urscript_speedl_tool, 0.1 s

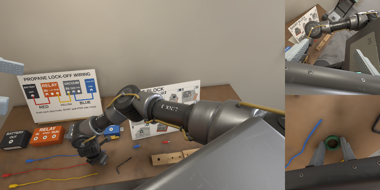R -222 787 209, -1 100 0, 89 1 -46, 37. L -192 140 140, 78 56 26, 47 -26 -84, 110. Base. Camera 805, 0 77 64, 100 0 0

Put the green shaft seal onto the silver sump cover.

speedl(in_tool([0.006, 0.001, -0.072, 0.00, 0.00, 0.00]), a=5) # right
rq_move(255) # right
speedl(in_tool([0.000, 0.000, 0.000, 0.00, 0.00, 0.00]), a=5) # left
rq_move(0) # left
set_base([0.000, 0.000, 0.00])
